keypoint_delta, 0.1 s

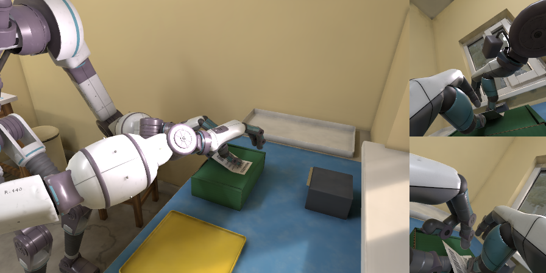R 131 441 745, 58 77 28, 69 -64 33, 56, tips 23 21 154, 30 97 155, 6 97 155. L 50 442 767, 78 50 -36, -54 84 1, 9, tips 21 -35 154, 24 -75 155, 9 -54 93. Base. Camera 554, 0 46 89, 100 -1 0

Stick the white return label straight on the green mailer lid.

R499505500497504498506494502t499493500i500500500m500500500 L485495517502496500498504499t500497500i500500500m500500500 B500500500
